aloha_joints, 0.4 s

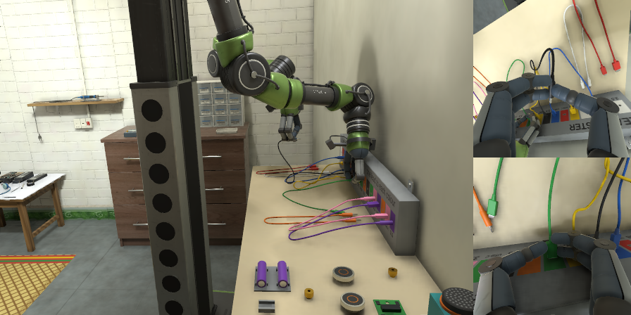R joints -33 8 73 -28 -97 -66, 431 -34 857, -6 13 -99, -13 98 14, 8, tips 0 -15 128, 12 7 130, -12 13 130. L joints -47 -28 120 -34 -103 -66, 251 116 940, 4 -10 -99, 35 93 -8, 0, tips 0 7 125, 12 -9 130, -12 -10 131. Torso joints 801. Base. Camera 321 -1067 1225, -21 94 -27, 98 20 -5
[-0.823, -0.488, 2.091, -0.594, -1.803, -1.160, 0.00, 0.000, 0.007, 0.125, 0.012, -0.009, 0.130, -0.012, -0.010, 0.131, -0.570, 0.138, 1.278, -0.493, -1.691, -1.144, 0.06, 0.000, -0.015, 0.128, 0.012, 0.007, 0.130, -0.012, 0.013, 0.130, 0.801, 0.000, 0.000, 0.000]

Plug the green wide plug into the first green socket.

[-0.817, -0.485, 2.089, -0.594, -1.800, -1.167, 0.00, 0.000, -0.010, 0.113, 0.012, 0.008, 0.117, -0.012, 0.007, 0.120, -0.558, 0.184, 1.220, -0.496, -1.676, -1.148, 0.00, 0.000, -0.002, 0.120, 0.012, -0.003, 0.124, -0.012, 0.001, 0.124, 0.801, 0.000, 0.000, 0.000]
